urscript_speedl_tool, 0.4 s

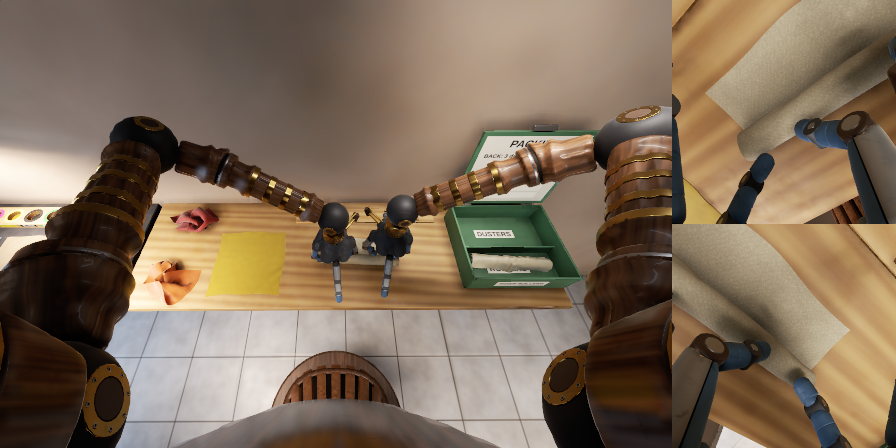R 169 810 417, 0 100 8, 99 1 -11, 44, tips 0 -34 180, 146 0 158, 0 30 179, -146 0 157. L -6 820 403, 0 100 10, 99 -1 11, 39, tips 0 29 179, 143 0 160, 0 -30 178, -145 0 159. Base. Head 0 56. Camera 871, 0 83 55, 100 0 0

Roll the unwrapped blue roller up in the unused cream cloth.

speedl(in_tool([-0.045, 0.003, 0.009, 0.00, 0.00, 0.00]), a=5) # right
rq_move(203) # right
set_thumb([0.000, 0.004, -0.002]) # right
set_index([0.000, 0.000, 0.000]) # right
set_middle([0.000, 0.000, 0.000]) # right
set_ring([0.000, 0.000, 0.000]) # right
speedl(in_tool([0.000, 0.000, 0.000, 0.00, 0.00, 0.00]), a=5) # left
rq_move(202) # left
set_thumb([0.000, 0.000, 0.000]) # left
set_index([0.000, 0.000, 0.000]) # left
set_middle([0.000, 0.000, 0.000]) # left
set_ring([0.000, 0.000, 0.000]) # left
set_base([0.000, 0.000, 0.000])
set_head([0.00, 0.00])
